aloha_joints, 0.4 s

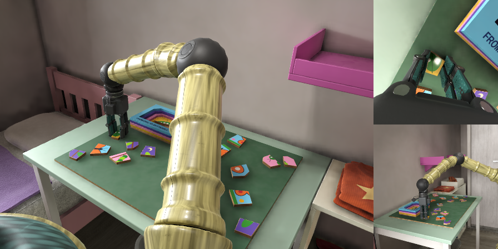R joints 120 10 46 72 -47 -68 60, 889 -3 32, 0 0 -100, -31 -95 0, 35. Torso joints 415. Camera -114 -228 619, 87 -4 -49, -3 -100 2
[2.088, 0.176, 0.800, 1.257, -0.820, -1.195, 1.039, 0.31, 0.415]

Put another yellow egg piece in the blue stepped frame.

[2.106, 0.184, 0.815, 1.237, -0.804, -1.239, 1.081, 0.28, 0.415]
